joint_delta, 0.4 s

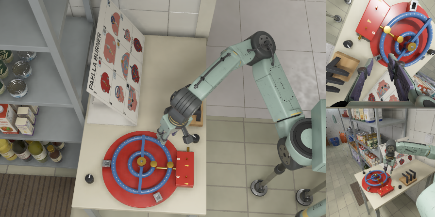R joints 64 106 -68 117 106 -95 109, 657 -4 137, 17 2 -98, 77 63 15, 38. Torso joints 587. Camera 628 482 1323, 5 -44 -90, -99 -15 3

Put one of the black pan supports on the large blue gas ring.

R661408601628470469144500
